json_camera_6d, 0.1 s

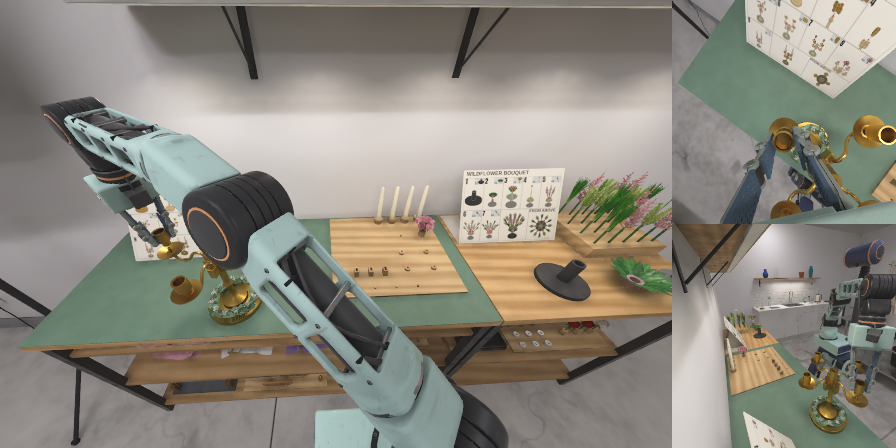R -445 25 566, -14 67 73, 59 -54 61, 30. Base. Camera 676, 0 -77 -64
{"arm": {"position": [-0.445, 0.025, 0.566], "rotation": [-0.796, -0.511, 0.323, 0.589, -0.535, 0.605], "gripper": 0.030}, "base": [0.000, 0.000, 0.000]}

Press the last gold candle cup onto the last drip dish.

{"arm": {"position": [-0.448, 0.033, 0.572], "rotation": [-0.798, -0.506, 0.328, 0.589, -0.539, 0.602], "gripper": 0.017}, "base": [0.000, 0.000, 0.000]}
